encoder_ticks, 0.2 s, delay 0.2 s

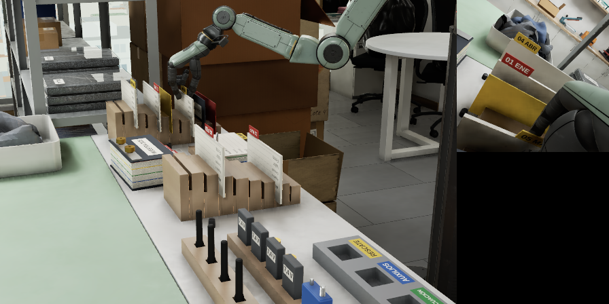R joints 2 24 88 11 -74 -17, 734 35 138, 4 0 -100, 96 27 3, 2, tips 20 41 149, 21 72 150, 7 52 89, -13 49 80. Torso joints 710. Base. Camera 286 1945 583, 15 -94 -31, -99 -16 -1
2068,2326,3044,2169,1201,1857,2,20,41,149,21,72,150,7,52,89,-13,49,80,710,0,0,2048

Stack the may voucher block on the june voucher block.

2069,2325,3040,2170,1204,1857,0,20,46,149,22,66,150,8,52,89,-13,49,80,710,0,0,2048
